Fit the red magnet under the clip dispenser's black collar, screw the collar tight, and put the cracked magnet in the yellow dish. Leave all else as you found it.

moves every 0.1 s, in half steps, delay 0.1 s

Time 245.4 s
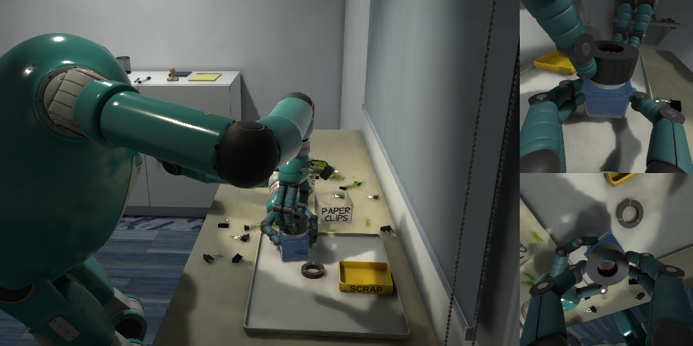C521 R517616489500600500451500413051t500466645i512534646m488534646e493557419 L517631492510527404401500490051t500535645i512467646m488467646e442613579

R500500500 L500500500
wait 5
R500500500500536500500
R502500499500574500500
R502500499502596499500
R503500497500604497500
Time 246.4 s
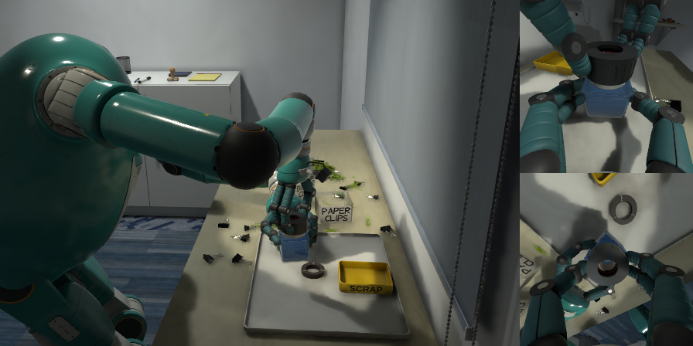C521 R517616489500600500430500429051t500466645i512534646m488534646e493558419 L517631493510527404401500489051t500535645i512467646m488467646e442613579

R503500497499608498500
R502502496500612500500
R502502496500612500500
R500500494499612498500e497500497
R500502494499612498500
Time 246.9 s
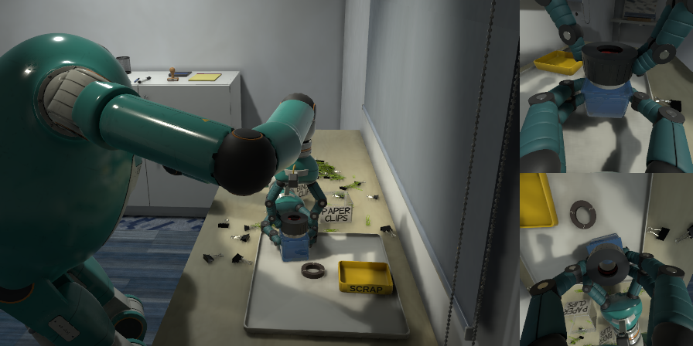C521 R517616488499600500402499522051t500467645i512534646m488534646e492560418 L517631492510527404401500489051t500535645i512467646m488466646e442613579

R500502494499610498500
R500502494499610498500
R499502496497612497500
R499502496496612498500
R498502494497612500500
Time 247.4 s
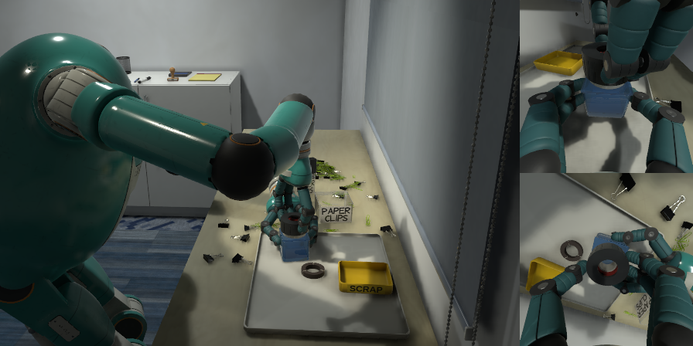C521 R517616488500600501469499595051t500467645i512534646m488534646e492561418 L517631492510527404401500489051t500535645i512467646m488466646e442613579

R498502494499612498500e499502498
R496502495497610500500
R496502498497610500500
R496502498497612500500
R497502500498612501500
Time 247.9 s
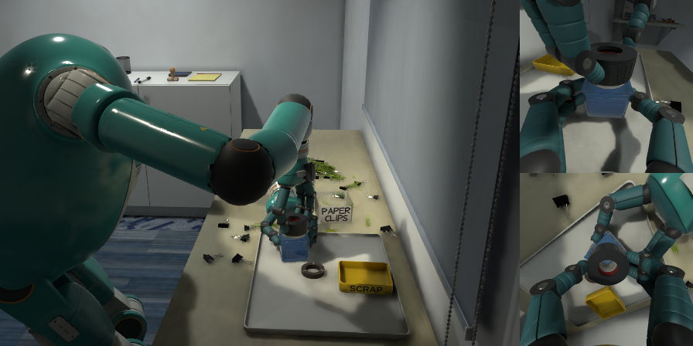C521 R516616488501600501574499567051t500467645i512534646m488534647e491564418 L517631492510527404401500490051t500535645i512467646m488467646e442613579

R497502500498612501500
R497502500498612501500
R497502503498608501500t500515497i500488498m500487498e501506504
R497502503498600501500t500505499i500496499m500496499
R498502501498584501500t500499500i500501500m500501500
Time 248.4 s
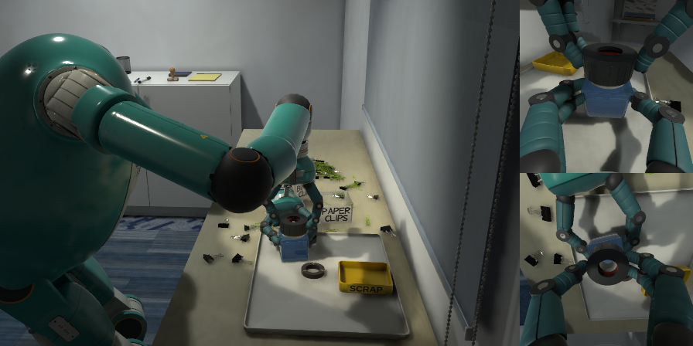C521 R516617489501600500598499480051t500467645i512534646m488534647e491567419 L516631492510527404401500490051t500535645i512467646m488467646e442613579

R497502500498550501500t500498500i500502500m500502500
R497500500500512500500t500497500i500503500m500503500
R499500498500466500500t500496500i500504500m500504500
R499500498500428500500t500494500i500505500m500504500
R500500497501406502500i500503500m500502500
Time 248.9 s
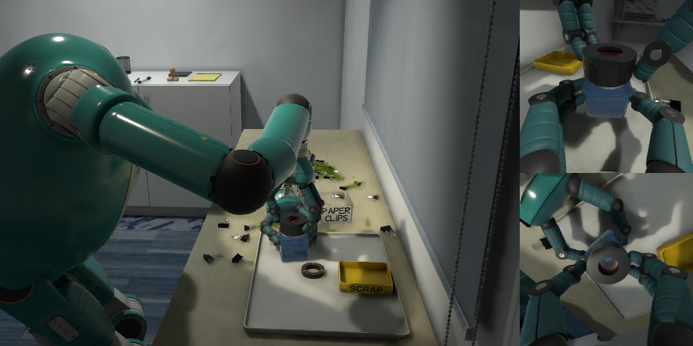C521 R516617489500600500588500452059t500463645i512539646m488538647e491567419 L517631492510527404401500490051t500535645i512467646m488467646e442613579

R503500497501394502500i500501500
R503500497500390500500
R504500499500390500500
R503500500500390500500
R501500502500390500500
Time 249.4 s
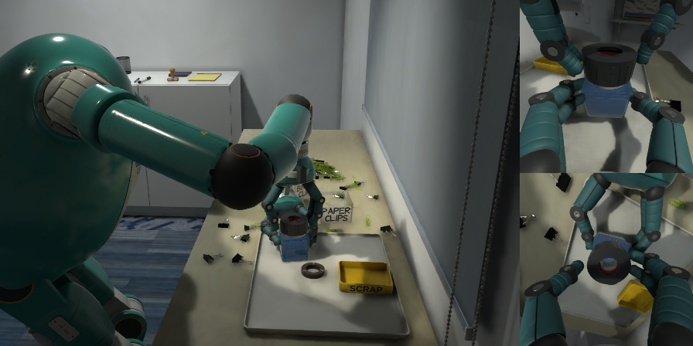C521 R516617488500600500589500545065t500458645i512541646m488540647e491565418 L517631492510527404401500489051t500535645i512467646m488467646e442613579

R501500502500388503500
R503500500500388503500
R502500499500390500500e502484499
R500500500500390500500
R500500500501388502500
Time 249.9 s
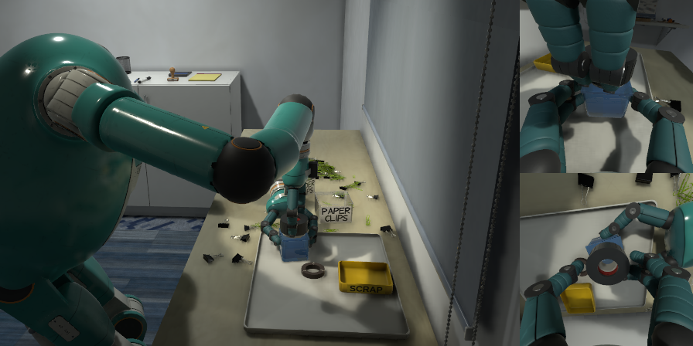C521 R517617488500600500506500600065t500458645i512541646m488540647e492562418 L517631492510527404401500489051t500535645i512467646m488467646e442613579

R500502500501388502500
R500498500500390500500
R498498501500390500500
R500500500501390502500 Lt500465488i500529491m500529491
R500502500501388502500
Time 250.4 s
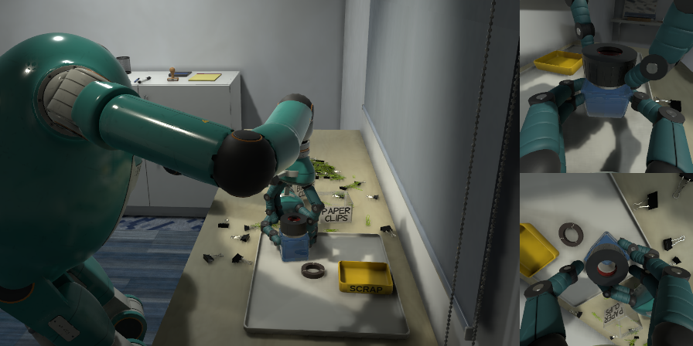C521 R517617488500600500417500555065t500458645i512541646m488540647e492560418 L517631493510527404401500489051t500535645i512467646m488466646e442613579

R500500500500388500500
R500500500500388500500
R502500499500390500500
R502500499500392500500t500504500i500496500m500496500
R500500500500400500500t500505500i500495500m500495500e502488499
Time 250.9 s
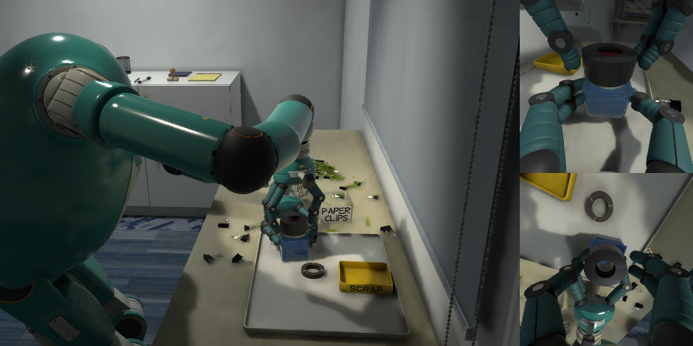C521 R517617488500600500410500456065t500458645i512541646m488540647e492559418 L517631493510527404401500489051t500535645i512467646m488467646e442613579

R498500501501414502500t500505500i500495500m500495500
R498500501501448502500t500501500i500495500m500495500
R499500498500482500500t500499500i500495500m500495500
Rt500501500i500499500m500499500
Rt500510499i500495499m500495499
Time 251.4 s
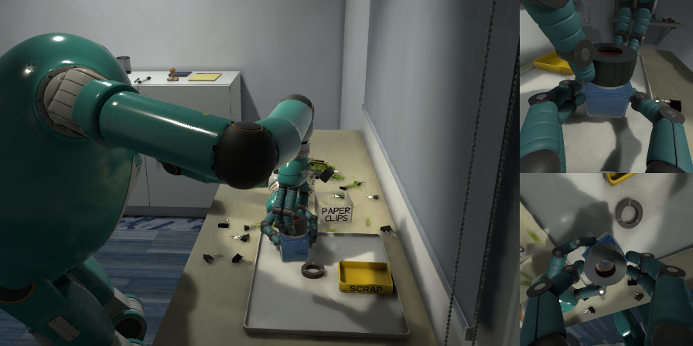C521 R517617488500600500452500412056t500461645i512534647m488533647e493557418 L517631492510527404401500489051t500535645i512467646m488467646e442613579

R500500500500506500500t500524495i500485497m500485497
R500500500500536500500t500536488i500476493m500475493
R500500500500570500500t500533489
R497500500500594500500t500531490i500478494
R498500501500606500500t500527492i500481495m500478494
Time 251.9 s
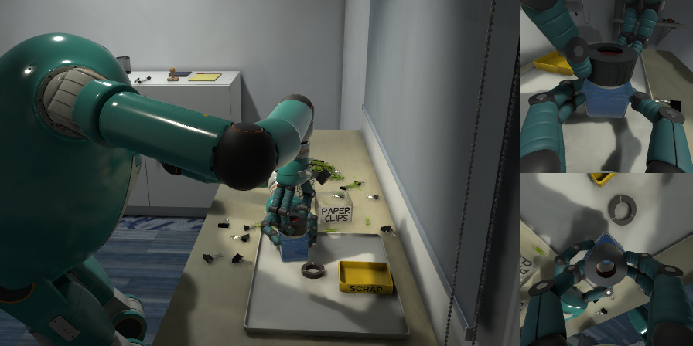C521 R517617488500600500431500428050t500465645i512531646m488532646e492558418 L517631492510527404401500489051t500535645i512467646m488467646e442613579

R500500500500608500500t500525493i500483496m500480495
R500500500499610498500t500523494i500484497m500482496e500502500
R500500500499612498500t500522495i500485497
R500500500499612498500t500521495m500483496
R502500499499610498500t500520495i500486497
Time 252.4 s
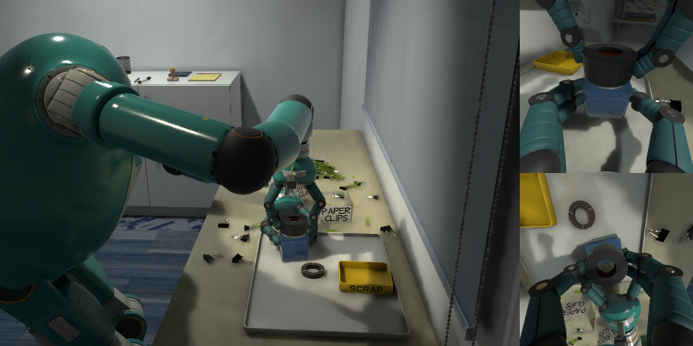C521 R517617489500600500402500521050t500465645i512531646m488532646e492559418 L517631492510527404401500489051t500535645i512467646m488467646e442613579

R502500499499610498500m500484496
R502500499499612498500
R502500499499612498500e499502498
R502500499499612498500
R500500497499612498500
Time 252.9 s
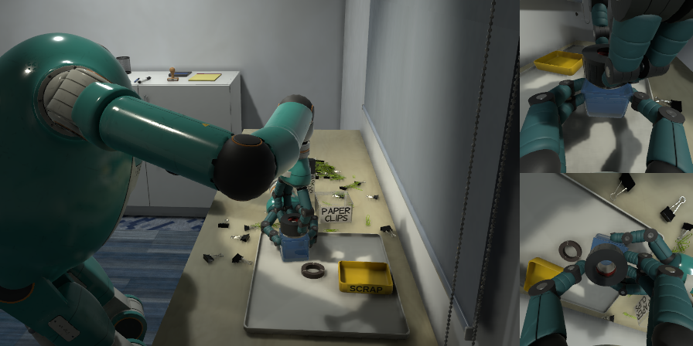C521 R517617489500600500468500595050t500465645i512532646m488532646e492562418 L517631492510527404401500489051t500535645i512467646m488467646e442613579

R500500497499612498500
R500500497499610498500
R500500497497610500500
R500500497497612500500
R500500497497612500500e500504500
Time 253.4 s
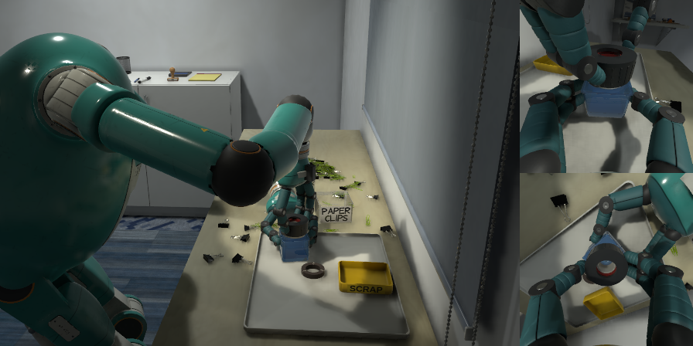C521 R517617489500600501566499575051t500465645i512532646m488533646e491564418 L517631492510527404401500489051t500535645i512467646m488467646e442612579

R500500497500612500500
R500500497500612500500
R499502498498608501500t500515497i500489498m500487498
R499502498498600501500t500505499i500496499m500496499
R499500498498586501500t500499500i500501500m500501500
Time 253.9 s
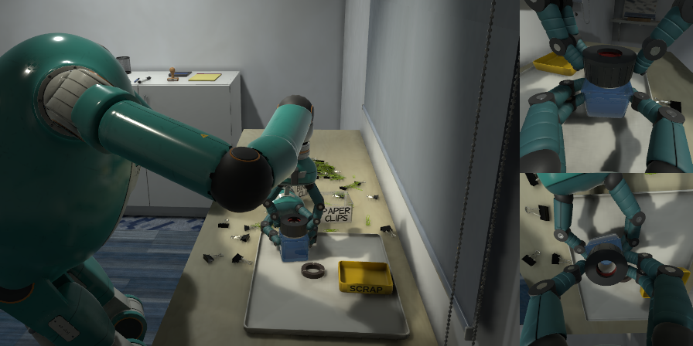C521 R517617489500600501598500481051t500465645i512532646m488533646e491567419 L517631492510527404401500490051t500535645i512467646m488467646e442613579

R499500498498550501500t500498500i500502500m500502500
R499500498500512500500t500497500i500503500m500503500
R500500500500466500500t500496500i500504500m500504500
R500500500500430500500t500495500i500506500m500506500
R500500500500406500500t500498500
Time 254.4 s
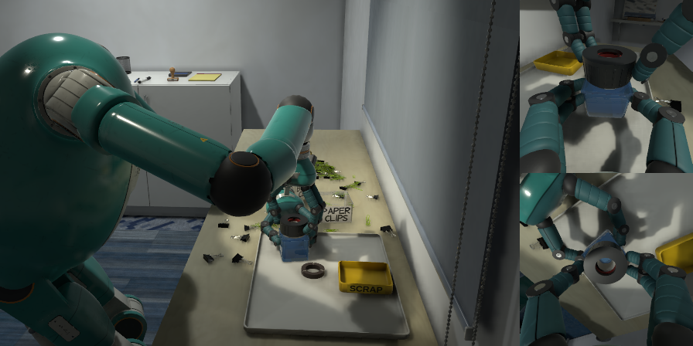C521 R517617488500600500592500460060t500460645i512536646m488537646e491568419 L517631492510527404401500489051t500535645i512467646m488467646e442613579

R498500501500394500500
R500500500501390502500
R500500500501390502500e503482497
R500500500500390500500
R500500500500390500500
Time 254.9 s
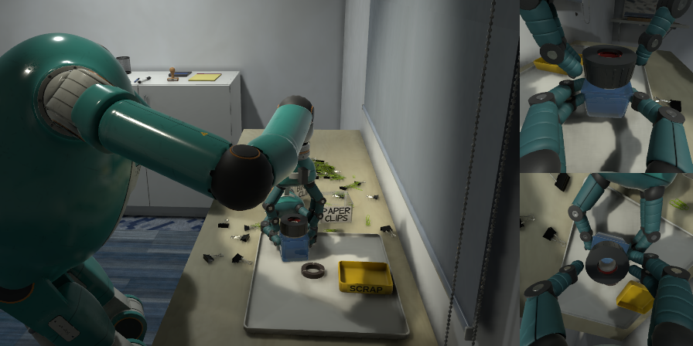C521 R517617488500600500589500546065t500458645i512540646m488540646e491565418 L517631492510527404401500490051t500535645i512467646m488467646e442613579

R500500500500390500500
R500500500500388500500
R500500500498388501500
R500500500500390503500
R500500500501390502500
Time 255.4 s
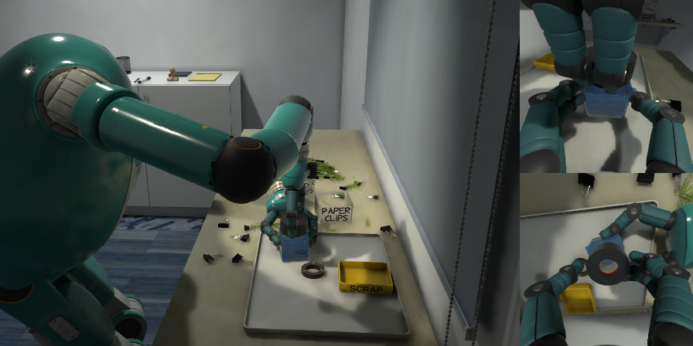C521 R517617488501600500505500600065t500458645i512540646m488540646e492562418 L517631492510527404401500490051t500535645i512467646m488467646e442613579

R500500500501388502500
R500500500500388500500
R501500502500390500500
R500500500500390500500e503486500
R500500500501388502500
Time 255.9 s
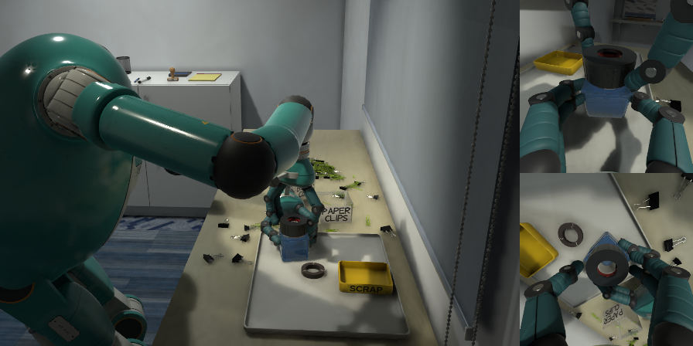C521 R517617488500600500416500555065t500458645i512540646m488540646e492561418 L517631492510527404401500489051t500535645i512467646m488467646e442613579

R500498500501388502500
R500500500500390500500
R500500500500390500500
R500500500500390500500t500504500i500496500m500496500
R500500500500400500500t500505500i500495500m500495500
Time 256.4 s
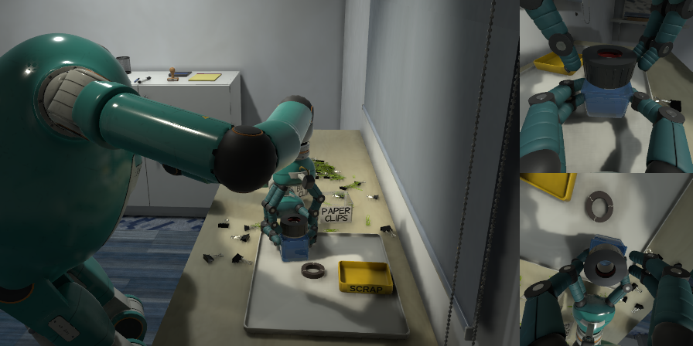C521 R517617488500600500411500455065t500458645i512540646m488540646e493558418 L517631492510527404401500489051t500535645i512467646m488467646e442613579

R500500500501414502500t500505500m500495500
R500500500501448502500t500501500i500495500m500495500
Ri500495500m500495500
Rt500504500i500498500m500498500
Rt500516497i500491498m500491498
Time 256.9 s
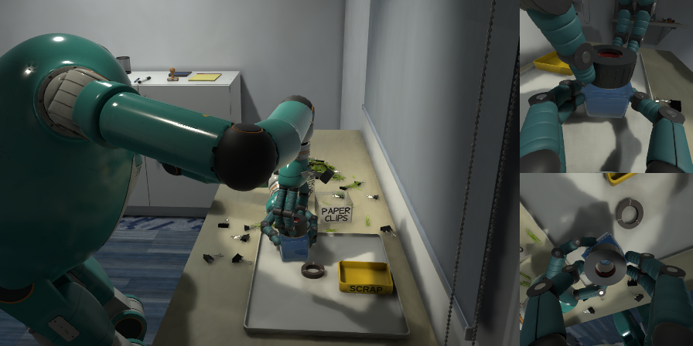C521 R517617488500600500453500412055t500461646i512533646m488534646e493557418 L517631492510527404401500489051t500535645i512467646m488467646e442613579

R500500500500506500500t500529492i500482496m500481495
R500500500499532498500t500535488i500476494m500475493
R499500498499564498500t500531490i500479495m500477494
R497500500500590500500t500529491i500478495e500500500
R500500500500604500500t500527492i500481495m500479495
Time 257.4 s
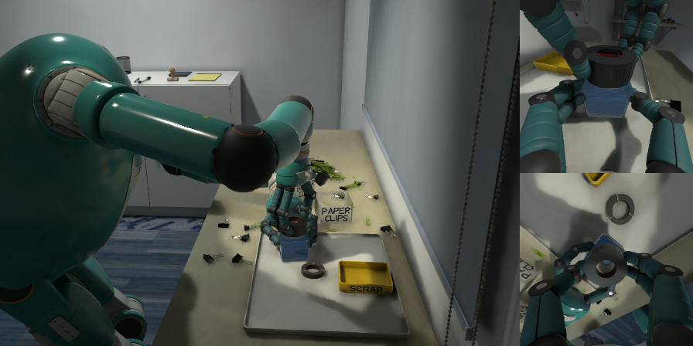C521 R517617488500600500420500440050t500465645i512531646m488532646e493558418 L517631492510527404401500490051t500535645i512467646m488467646e442613579

R500500500500610500500t500525493i500482496m500481496
R500500500500610500500t500523494i500484496m500482496
R500500500499610498500t500522495m500483497
R500500500499612498500i500485497
R502500499499612498500t500521495m500484497
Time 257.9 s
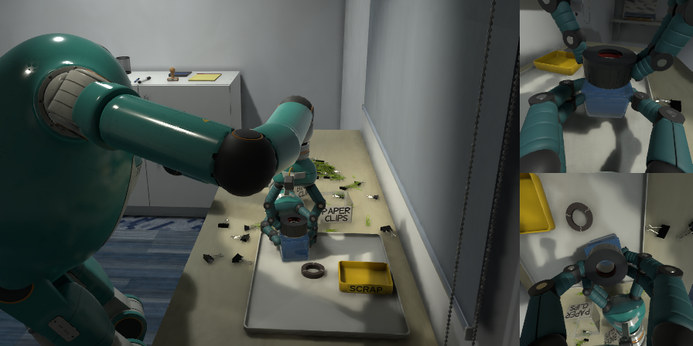C521 R516617489500600500404500528050t500465645i512531646m488532646e492560418 L517631492510527404401500490051t500535645i512467646m488467646e442613579

R502500499499612498500e499500498
R502500499499612498500t500520495
R502500499499610498500
R500502497499610498500t500519496i500485497
R500500497499612498500i500486497m500484497
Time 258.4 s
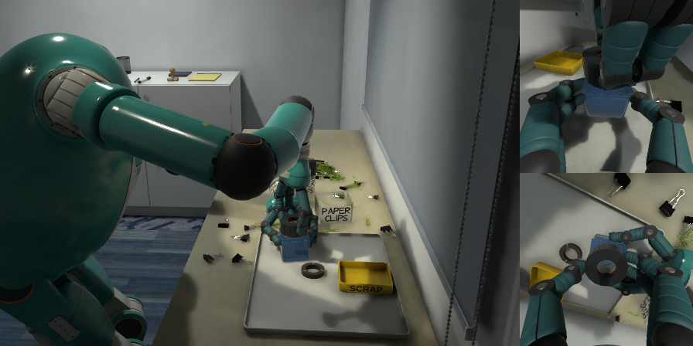C521 R517618489500600500475500597050t500465645i512532646m488533646e492561418 L517631492510527404401500489051t500535645i512467646m488467646e442613579

R500500497499612498500
R500502497497612500500
R500502497497612500500
R500500497497610500500t500517496m500485497e500504500
R500502497497610500500
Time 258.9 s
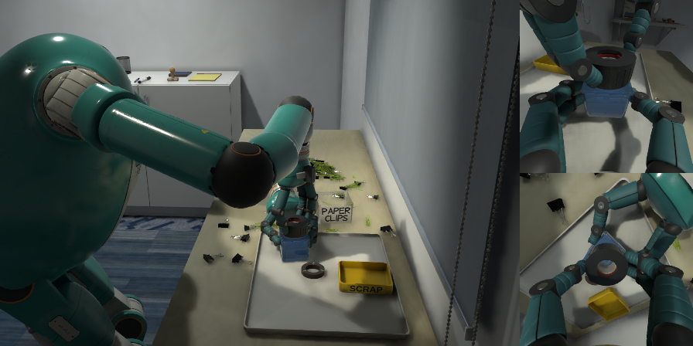C521 R517618489500600500572499570050t500465645i512532646m488533647e491565418 L517631492510527404401500489051t500535645i512467646m488467646e442613579

R500502497499610498500t500513497i500490498m500489498
R500502497500598500500t500505499i500496499m500496499
R499502498498580501500t500499500i500501500m500501500
R499502498498546501500t500498500i500502500m500502500
R499500498498510501500t500497500i500503500m500503500
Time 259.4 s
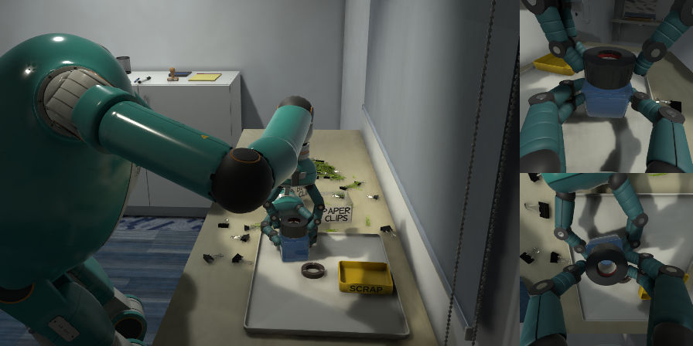C521 R517618489500600500600500490054t500463646i512533646m488534647e491567419 L517631492510527404401500490051t500535645i512467646m488467646e442613579

R499500498500470500500t500496500i500504500m500504500
R500500500500436500500t500495500i500507500m500505500
R500500500500410500500t500497500i500505500
R500500500501396502500
R500500500501390502500
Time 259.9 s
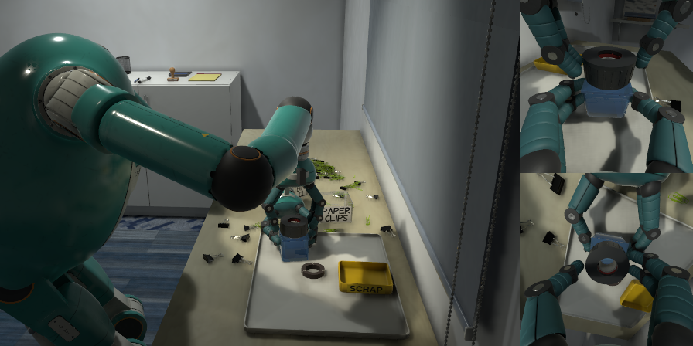C521 R517618488500600500592500539065t500458645i512540646m488540647e491566419 L517631492510527404401500490051t500535645i512467646m488467646e442613579

R501500502500390500500e504482499
R500500500500390500500
R500498500501390502500
R500500500501388502500
R500500500500388500500
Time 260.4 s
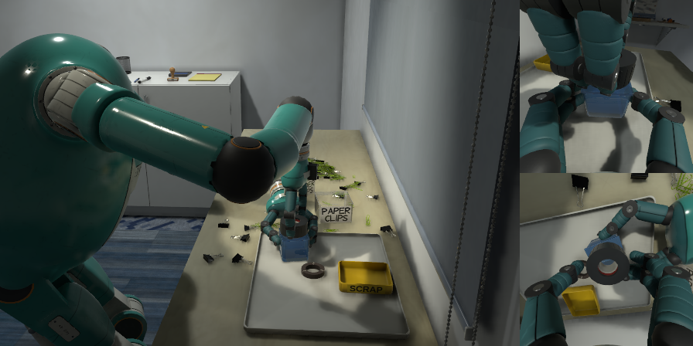C521 R517618488500600500513500599065t500458645i512541646m488540647e492563418 L517631492510527404401500490051t500535645i512467646m488467646e442613579

R500500500500390500500
R500500500500390500500
R500500500500390500500
R500500500500388500500
R500500500498388501500
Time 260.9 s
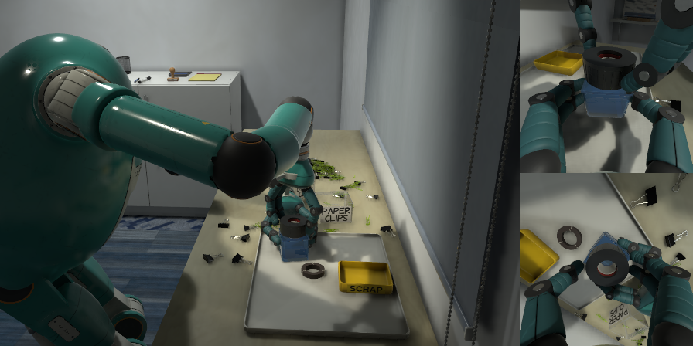C521 R517618488501600500421500561065t500458645i512541646m488540647e492561418 L517631492510527404401500489051t500535645i512467646m488467646e442613580

R500500500498390501500
R500500500501390502500e502486499
R500500500501390502500
R500500500500388500500
R500500500500390500500t500504500i500496500m500496500
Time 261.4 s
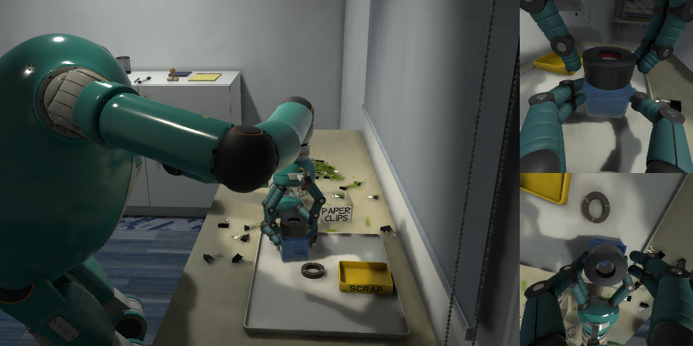C521 R517618488500600500407500462065t500458645i512541646m488540647e493558418 L517631492510527404401500489051t500535645i512467646m488467646e442613580

R500500500500404500500t500505500i500495500m500495500
R500500500501422502500t500505500i500495500m500495500
R500500500501454502500t500499500i500495500m500495500
R500500500500484500500t500499500i500495500m500495500
Rt500501500i500500501m500499500
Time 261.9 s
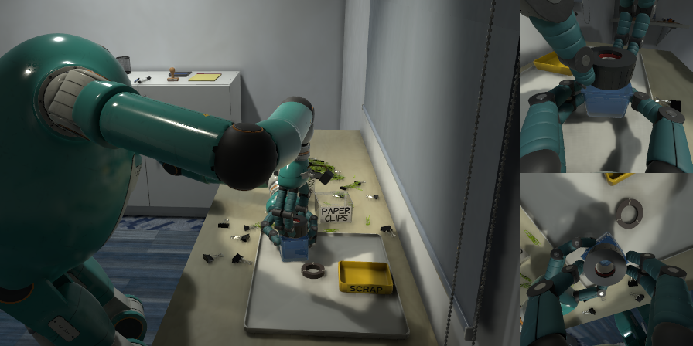C521 R517618488500600500452500412057t500461646i512535646m488534647e493557418 L517631492510527404401500489051t500535645i512467646m488467646e442613580

Rt500511498i500495499m500494499
R500500500500504500500t500525494i500485496m500485496
R500500500500524500500t500535488i500475493m500475493
R500500500500550500500t500533489i500478494m500475493
R499500498500578500500t500531490
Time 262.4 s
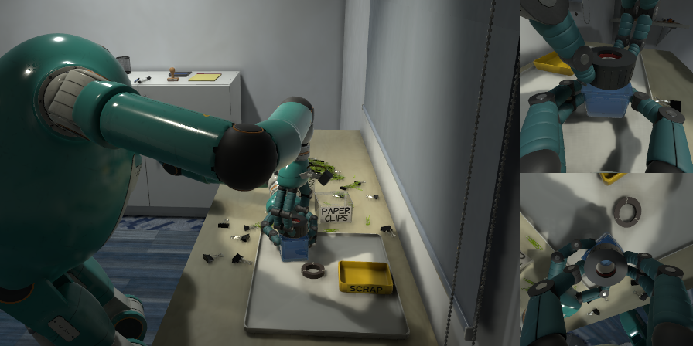C521 R517618488500600500442500419050t500465645i512531646m488532646e493558418 L517631492510527404401500490051t500535645i512467646m488467646e442613580

R499500498499598498500t500528492i500481495m500477494
R500500500499606498500t500525493i500483496m500479495e500500500
R500500500500606500500t500524494i500484497m500481496
R500500500500590500500t500523495i500485497
R500500500499570498500t500522495m500482496
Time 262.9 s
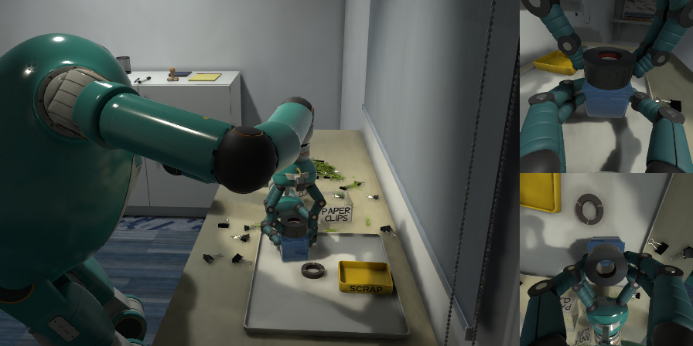C521 R517618488500600500400500503050t500465645i512531646m488532646e492559418 L517631492510527404401500490051t500535645i512467646m488467646e442613579

R500500500499558498500i500485497
R502500499500552500500t500521495i500486497
R502500499500550500500t500520495m500483496
R500500497499550498500
R502500499499550498500i500487497
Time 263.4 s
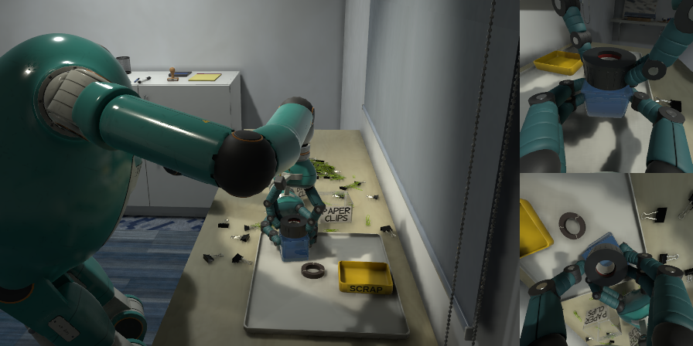C521 R517618489499600500412500547050t500465645i512531646m488532646e492560418 L517631492510527404401500489051t500535645i512467646m488467646e442613579

R502500499499552498500
R502500499499552498500
R500500497499550498500
R500500497499550498500
R502500499499550498500
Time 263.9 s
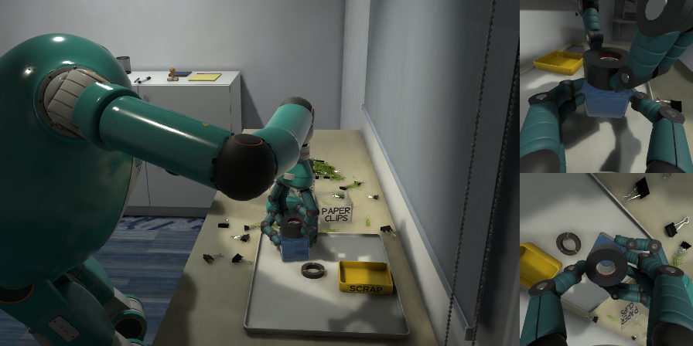C521 R517618488500600500443500582050t500465645i512532646m488533646e492562418 L517631492510527404401500489051t500535645i512467646m488467646e442613579

R502498499499550498500e500496500
R502498499499552498500
R502500499499552498500
R500500500499550498500
R502498499499550498500
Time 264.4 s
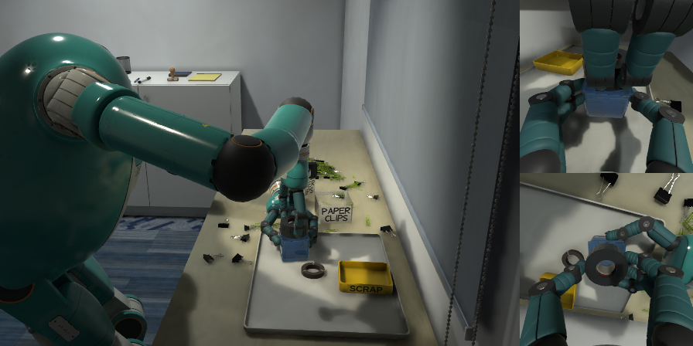C521 R517618489500600500488500599050t500465645i512532646m488533646e492562418 L517631492510527404401500490051t500535645i512467646m488467646e442613579

R500500497500550500500
R500500500500498500500 L500500500500500500500
hold
hold
hold
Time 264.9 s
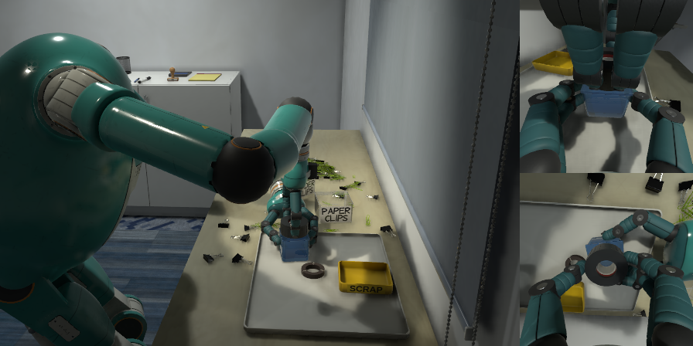C521 R517618489500600501500499600050t500465645i512532646m488533646e492563418 L517631492509527404400500490051t500535645i512466646m488466646e443612579

hold
Lt500468490i500527491m500526492
Lt500485497i500513497m500512497
Lt500501500i500500501m500499500
Lt500502500i500498500m500498500
Lt500503500i500497500m500498500
L500500503t500503500i500497500m500497500
L498496520t500509500i500491500m500491500
